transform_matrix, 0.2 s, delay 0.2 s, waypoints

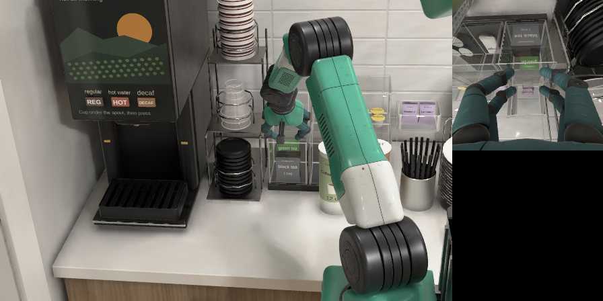R 273 -638 175, 0 -62 -79, 100 0 0, 40, tips 19 -29 146, 18 27 147, -18 28 147, -18 -29 147. Camera 125 1022 1091, 16 -85 -50, -99 -15 -6
matrix: 0.006 1.000 0.001 0.273 0.786 -0.004 -0.618 -0.638 -0.618 0.004 -0.786 0.175; gripper: 0.040; thumb: 0.019 -0.029 0.146; index: 0.018 0.027 0.147; middle: -0.018 0.028 0.147; ring: -0.018 -0.029 0.147

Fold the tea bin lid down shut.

matrix: 0.007 1.000 -0.001 0.269 0.787 -0.006 -0.617 -0.608 -0.617 0.003 -0.787 0.245; gripper: 0.074; thumb: 0.018 -0.045 0.146; index: 0.018 0.044 0.147; middle: -0.018 0.043 0.147; ring: -0.018 -0.043 0.147
